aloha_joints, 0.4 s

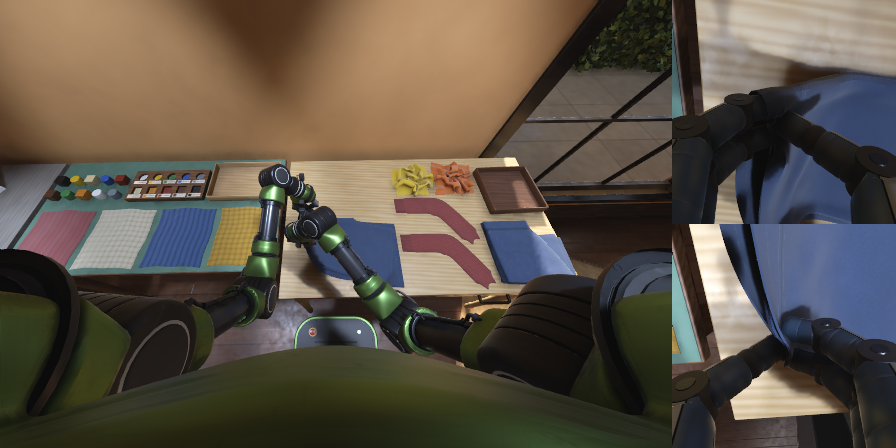R joints -41 5 105 25 -76 128, 426 119 938, 18 1 -98, 1 -100 -1, 0, tips 0 -6 141, 12 7 144, -12 7 144. L joints -4 13 95 39 -94 100, 570 118 936, 14 1 -99, 1 -100 -1, 0, tips 0 3 140, 12 -9 144, -12 -8 144. Torso joints 708. Base. Head 0 62. Camera 98 1 1694, 47 0 -88, 0 -100 0
[-0.078, 0.224, 1.651, 0.673, -1.646, 1.739, 0.00, 0.000, 0.003, 0.140, 0.012, -0.009, 0.144, -0.012, -0.008, 0.144, -0.717, 0.083, 1.826, 0.431, -1.318, 2.236, 0.00, 0.000, -0.006, 0.141, 0.012, 0.007, 0.144, -0.012, 0.007, 0.144, 0.708, 0.000, 0.000, 0.000, -0.002, 1.082]

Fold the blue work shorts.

[-0.196, 0.253, 1.729, 0.597, -1.660, 1.865, 0.00, 0.000, -0.016, 0.129, 0.012, 0.011, 0.134, -0.012, 0.011, 0.135, -0.615, 0.011, 2.009, 0.504, -1.410, 2.185, 0.00, 0.000, 0.016, 0.128, 0.012, -0.011, 0.134, -0.012, -0.010, 0.135, 0.708, 0.000, 0.000, 0.000, -0.001, 1.082]
